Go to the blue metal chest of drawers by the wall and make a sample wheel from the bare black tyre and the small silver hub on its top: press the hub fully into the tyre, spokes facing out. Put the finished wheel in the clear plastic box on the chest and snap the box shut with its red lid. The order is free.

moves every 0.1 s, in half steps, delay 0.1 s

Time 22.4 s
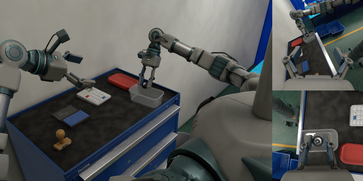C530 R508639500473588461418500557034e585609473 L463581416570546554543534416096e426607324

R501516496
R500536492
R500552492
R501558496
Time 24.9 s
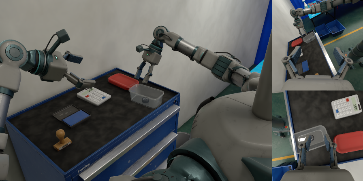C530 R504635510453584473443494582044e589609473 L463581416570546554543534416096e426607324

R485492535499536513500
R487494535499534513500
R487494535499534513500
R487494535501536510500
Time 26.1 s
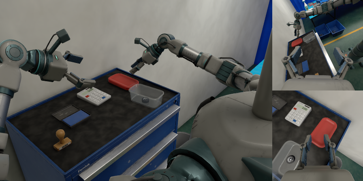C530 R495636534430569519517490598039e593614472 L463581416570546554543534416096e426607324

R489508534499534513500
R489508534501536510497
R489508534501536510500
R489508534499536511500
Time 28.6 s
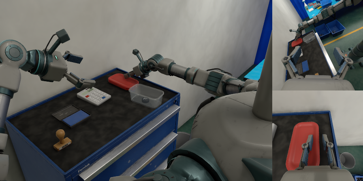C530 R489654553439557555567500574030e581623468 L463581416570546554543534416096e426607324

hold
hold
hold
hold
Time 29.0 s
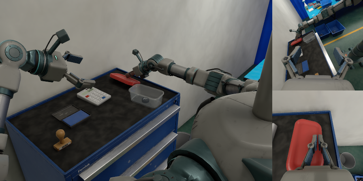C530 R489655553439557555567500574000e581623468 L463581416570546554543534416096e426607324

hold
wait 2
R504492499
R506480498500500500510
R506468498
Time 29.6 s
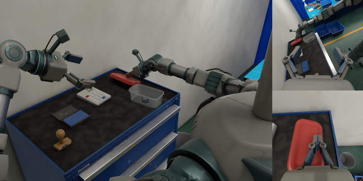C530 R489654553439557555567500574000e581623468 L463581416570546554543534416096e426607324

R506464498500500500534
R508462498
R510464499
R508476500
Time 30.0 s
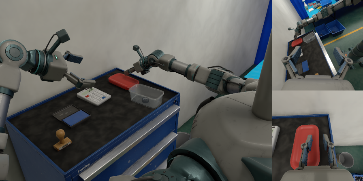C530 R490647553439557555567500574034e583620470 L463581416570546554543534416096e426607324

hold
hold
hold
hold
R498510492
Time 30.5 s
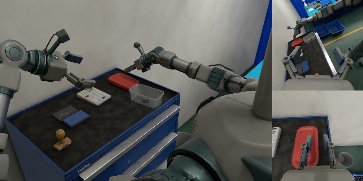C530 R491646554439557555567500574034e583620470 L463581416570546554543534416096e426607324

R495524491502500499496
R496530493
R501526496
R503522495
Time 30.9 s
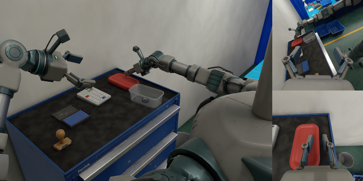C530 R490651553439557555567499574030e583622469 L463581416570546554543534416096e426607324

R503514495
hold
hold
R501496496500500500470
hold
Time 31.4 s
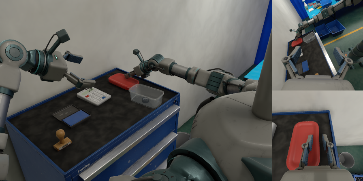C530 R490654553440557555567499574030e583623468 L463581416570546554543534416096e426607324

R501496498
hold
hold
hold
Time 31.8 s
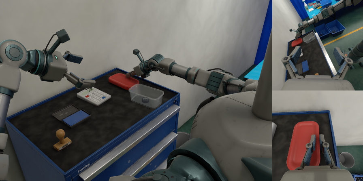C530 R490654553439557555567500574011e582623468 L463581416570546554543534416096e426607324

hold
hold
R501480496
R501458496
R501432498
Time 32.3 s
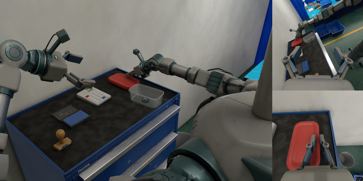C530 R490653553439557555567499574011e583623469 L463581416570546554543534416096e426607324

R509420493
R528426475500496500500
R549442455500492500500
R567466443500490500500
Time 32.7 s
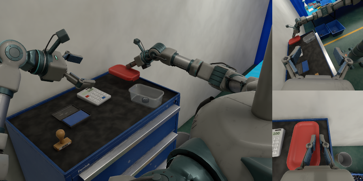C530 R492638551439557555567499574011e588618471 L462581416570546554543534416096e426607324

R574484437498488501500
R570494438498488501500
R561498445498490501500
R546498458498492501500
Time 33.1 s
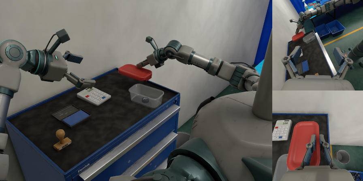C530 R508634537435557550561499580011e613618469 L463581416570546554543534416096e426607324

R531496470500494500500
R516496483500496500500
hold
hold
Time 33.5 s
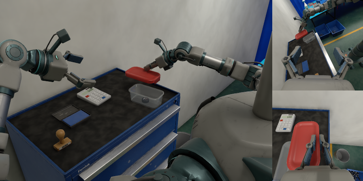C530 R514634532433557548558500582011e619617468 L463581416570546554543534416096e426607324

hold
hold
R499494482496500495500
R498492463492500488500
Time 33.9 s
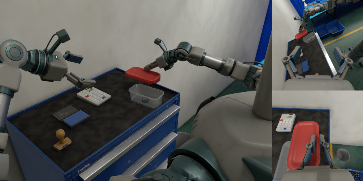C530 R514634531434558547558500582011e619617468 L463581416570546554543534416096e426607324

R495488445488500481500
R493486433483500476500
R493486431482500474500
R492490438485500477500
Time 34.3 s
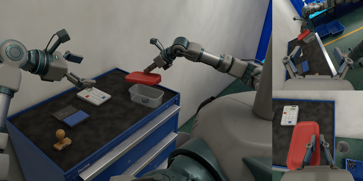C530 R513632519444573540558499582011e615614470 L463581416570546554543534416096e426607324

R496504456489500484500
R497518476
R499522490
R502520493
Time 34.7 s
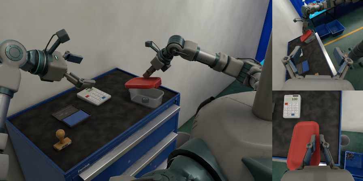C530 R512635513450578536558499582011e613615470 L463581416570546554543534416096e426607324

R508510491500500500500
R513502488
R515498487
R514500490501500504500
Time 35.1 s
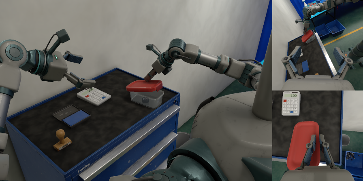C530 R513637511450578536558499582011e615615470 L463581416570546554543534416096e426607324

R514506490507500510500
R514512490511500516500
R512512490512500519500
R510512491511500518500
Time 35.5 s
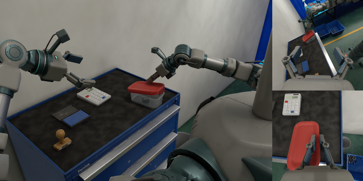C530 R516640510443572541558500581011e622616468 L463581416570546554543534416096e426607324

R509512493511500516500
R507510494510500514500
R505508494510500512500
R502508493507500510500
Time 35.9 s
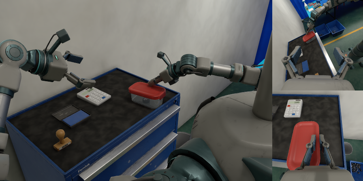C530 R518643509435560546558500581011e630618464 L463581416570546554543534416096e426607324

R501504496504500507500
hold
hold
R501498498500500500500
hold
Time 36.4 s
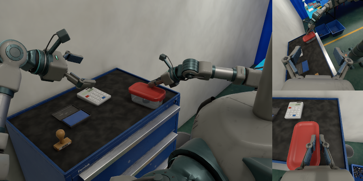C530 R518644509433557548558500581011e632618463 L463581416570546554543534416096e426607324

R501498498500500500517
hold
R499498496
hold
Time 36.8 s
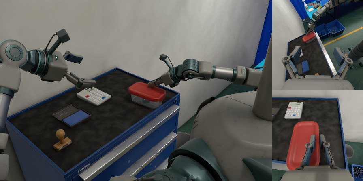C530 R518644509433557548558500582020e632618463 L463581416570546554543534416096e426607324

hold
hold
R499488496
R496476493500496500500
R490472486499488498486
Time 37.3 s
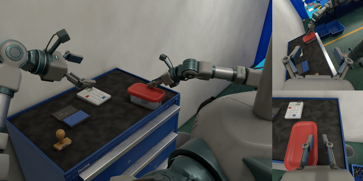C530 R518643508433557547558500582028e632618463 L463581416570546554543534416096e426607324

R483482476499478496500
R479494469498470494480
R476498467498470494500
R480504474497476497495
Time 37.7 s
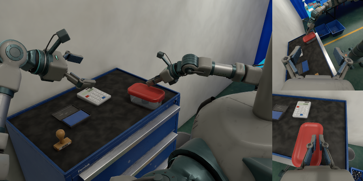C530 R514641504428560534543499590003e630616465 L463581416570546554543534416096e426607324

R488514481498484499500
R495518489500492500500
R498516494
R501514496
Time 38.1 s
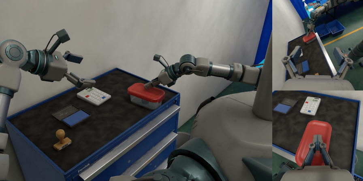C530 R511644501426561527533500594000e629617465 L463581416570546554543534416096e426607324

R501516496
R501522496
R501528496
R499530496
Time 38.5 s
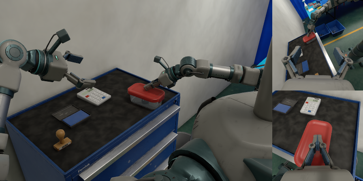C530 R511644501424560527533499594000e629618464 L463581416570546554543534416096e426607324

R499530498
R499530496
hold
hold
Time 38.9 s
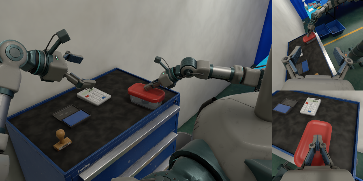C530 R511645501424559528533499594000e629618464 L463581415570546554543534416096e426607324

R499512496
R501492496494500493505
R505460496
R512428497500500500527
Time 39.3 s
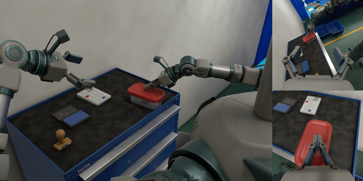C530 R511644501426562526533500594000e629618464 L462582416570546554543533416096e426607324

R532414495502498501500
R551414496503498503540
R560418497501498504536
R560422497501498504540
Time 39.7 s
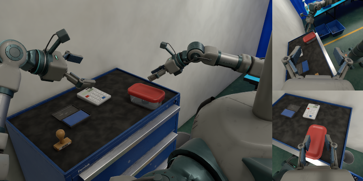C530 R521624500424560526533500595063e637607463 L463581416570546554543534416096e426607324

R553430497501498504500
R547438497501498504526
R535452498
R524466497501500502500
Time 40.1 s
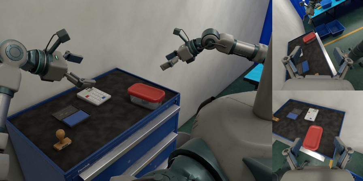C530 R530612500423558526532500595096e645600460 L463581416570546554543534416096e426607324

R512482497
hold
hold
hold
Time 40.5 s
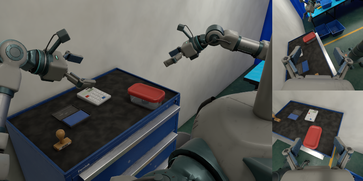C530 R533610500422557526532500595096e647597458 L463581416570546554543534416096e426607324

hold
hold
hold
hold
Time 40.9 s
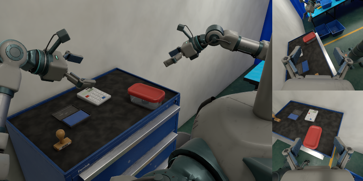C530 R533610500422557526532500595096e647597458 L463581416570546554543534416096e426607324

hold
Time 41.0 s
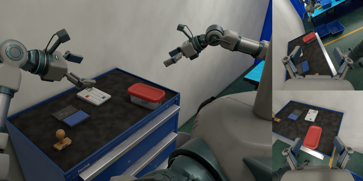C530 R533610500422557526532500595096e647597458 L463581416570546554543534416096e426607324

hold
hold
hold
hold
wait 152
done
